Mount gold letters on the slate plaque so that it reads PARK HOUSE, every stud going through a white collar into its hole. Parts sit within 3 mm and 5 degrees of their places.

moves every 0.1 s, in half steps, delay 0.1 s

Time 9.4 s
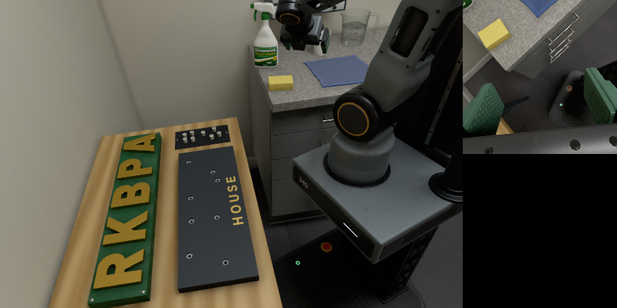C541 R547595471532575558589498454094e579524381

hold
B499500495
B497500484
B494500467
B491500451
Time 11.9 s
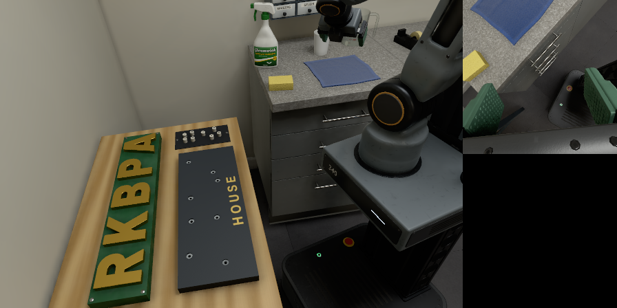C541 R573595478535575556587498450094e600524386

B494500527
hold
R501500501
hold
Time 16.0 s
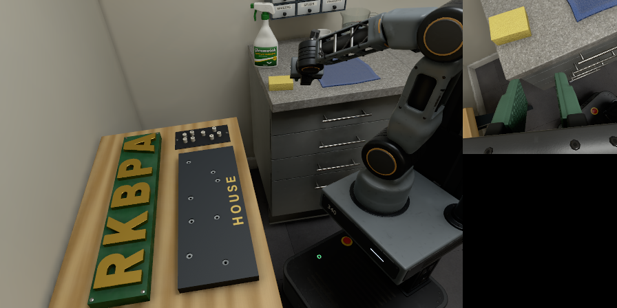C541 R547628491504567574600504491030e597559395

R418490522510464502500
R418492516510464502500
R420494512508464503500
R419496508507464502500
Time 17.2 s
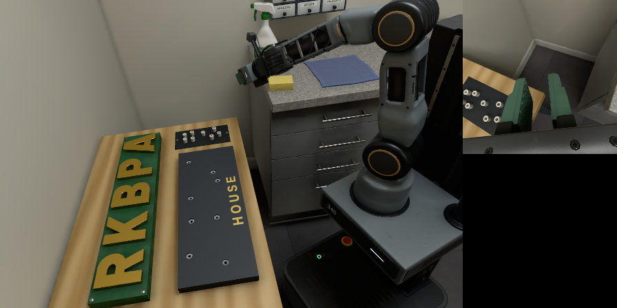C541 R497627493445557561576503565022e581560411

R434510470503462500500
R437512468501464499500
R439516464501464499500
R440516462501464499500
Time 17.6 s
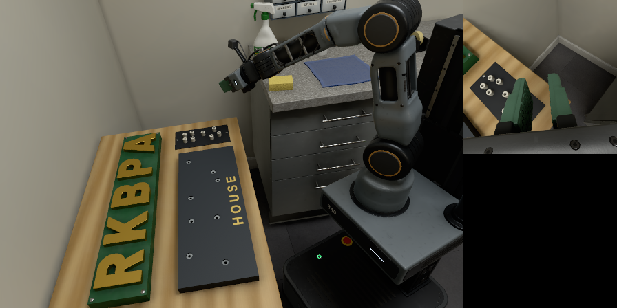C541 R481631485429556543553501585022e574562416

R443520460500462497500
R443522457500462497500
R440528457500466497500
R436534458500468497500
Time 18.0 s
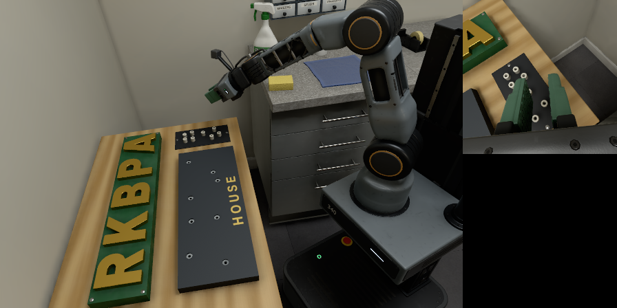C541 R470635477422557525531500595022e569564419

R435538469499476499500
R439538482499486499500
R450532491
R461528495
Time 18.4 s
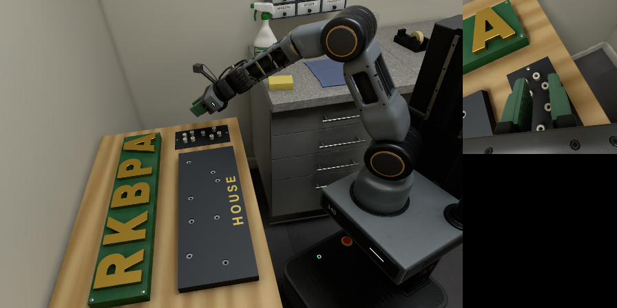C541 R457643471420559513517500599022e559569424

R472522498
R480516499
R489506499
hold
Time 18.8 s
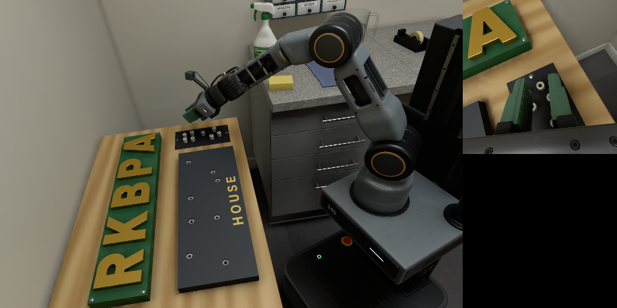C541 R451647471420559514517500599022e553572426

R500500500
hold
R501502499
R500510494
R499520487
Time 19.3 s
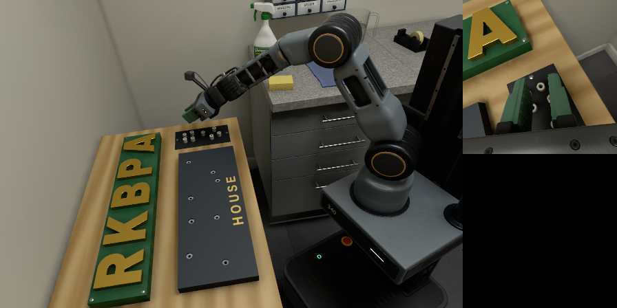C541 R451647471420559514517500599022e553573426

R497534479
R497540476500502500500
R497542479
R497540484
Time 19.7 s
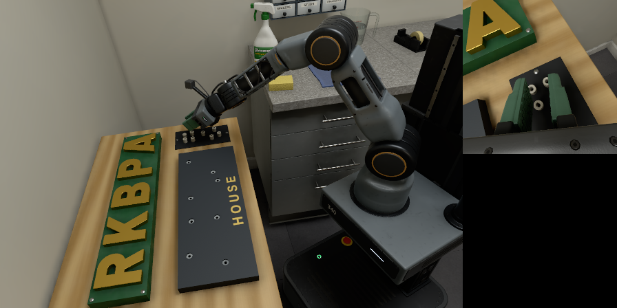C541 R451654466420559514518500598022e550574426

R499534490
R499528496
R500522500
R500516500
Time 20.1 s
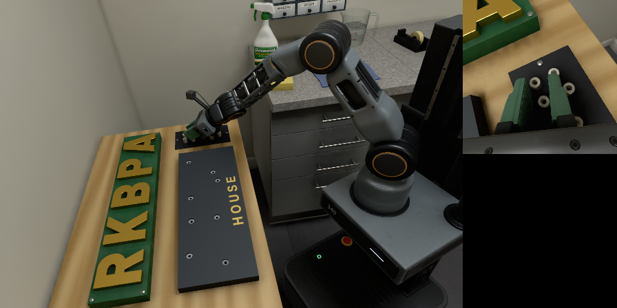C541 R450661464420559515518500598022e547576426

hold
R500502500
hold
R500500500499502499478
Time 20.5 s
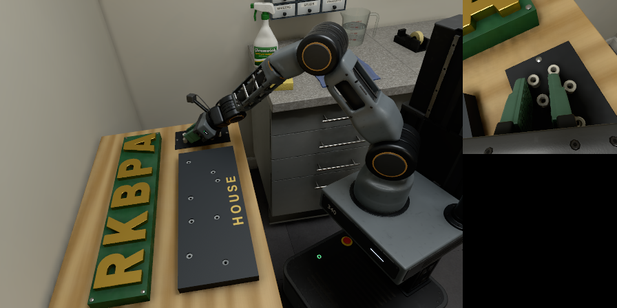C541 R450663464420559515518500598022e546577427

hold
R500500500500500500500
R500500500
hold
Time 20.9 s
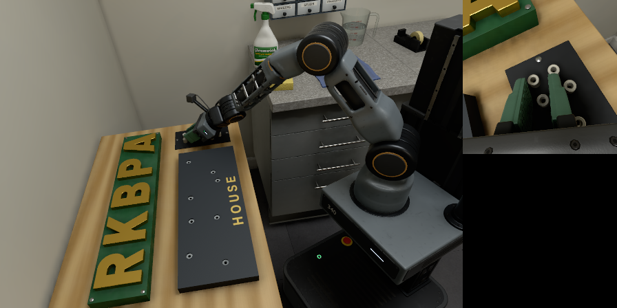C541 R450663465421559515518500598016e546577427

hold
hold
hold
R500494500
R500484500
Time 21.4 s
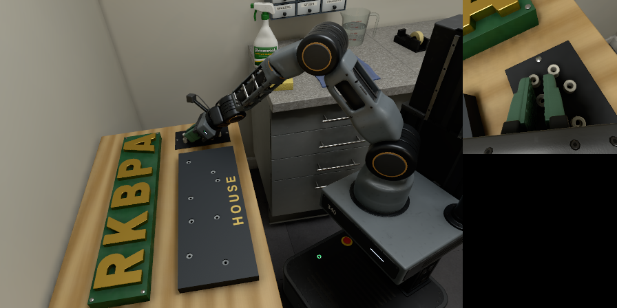C541 R450662464421559515518500598012e546577427

R500470500
R500458497500496500500
R503452482500492500500
R507452459500488500500
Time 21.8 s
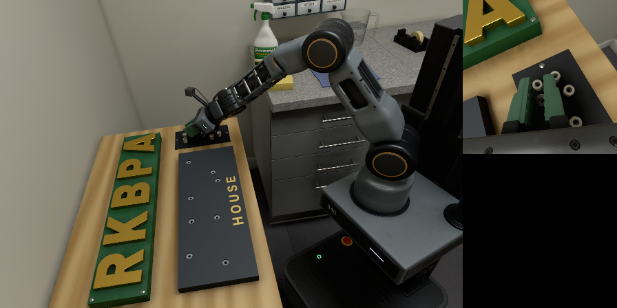C541 R451654463420559512515500599012e550574425

R510464438500486500500
R512480426500484500500
R512496426500482500500
R511504431500484500500
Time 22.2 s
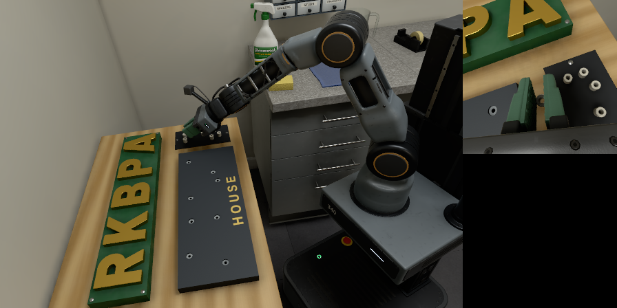C541 R453649449419559503504500600012e555569419

R509510444500488500500
R506516455500492500500
R505518469500494500500
R503516479
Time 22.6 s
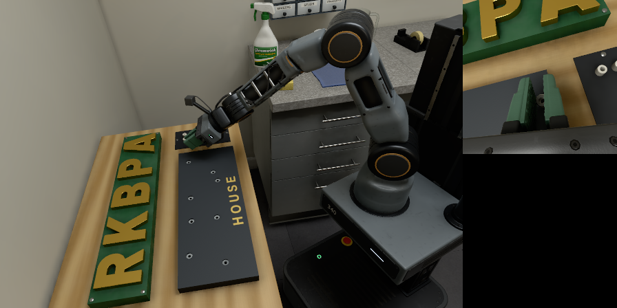C541 R454652439419559499498500600012e556568416

R502512487499496499500
hold
R500502500500500500500
hold
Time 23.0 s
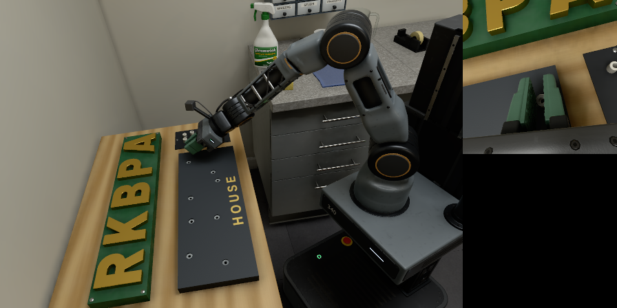C541 R455654437419559496496500600012e555568416

hold
hold
R503498492
R507498483
R507500481
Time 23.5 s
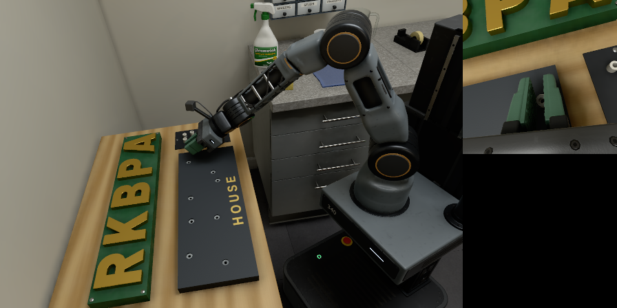C541 R455654437419559497496500600012e556568416

R504500483
hold
R500500497
hold
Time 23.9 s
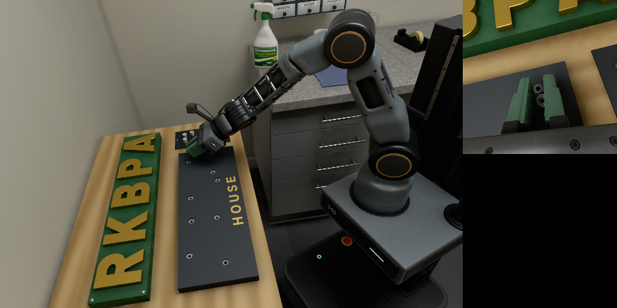C541 R456653433419559497496500600012e557567414

hold
R490504495
R481508493
R478512493
R481512493
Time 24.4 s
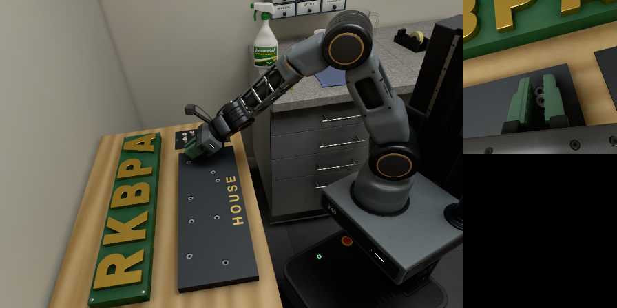C541 R453655432419559497496500600012e554569414

R486512493
R492514497
R496512498
R499508499
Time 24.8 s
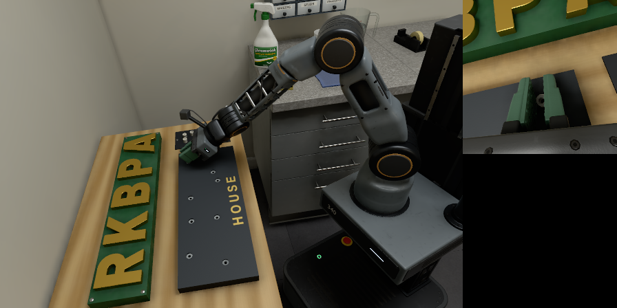C541 R451657431419559497496500600012e551570415

R500504500
hold
hold
R500502500500500500510
